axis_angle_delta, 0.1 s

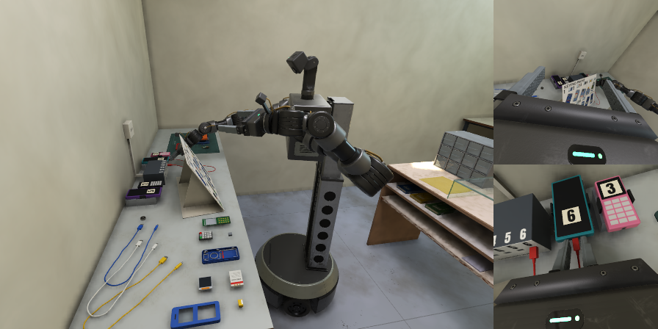R 851 -101 57, 73 23 -65, 30 -95 0, 20. L 350 519 482, 91 -41 -11, -38 -90 20, 110. Base. Camera 211 1334 696, 10 -91 -41, -99 -11 2

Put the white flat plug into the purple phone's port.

right position: 0.0 0.0 0.0; rotation: -0.37 -0.60 -0.71 0.1
left position: 0.0 0.0 0.0
base: 0.0 0.0 0.0
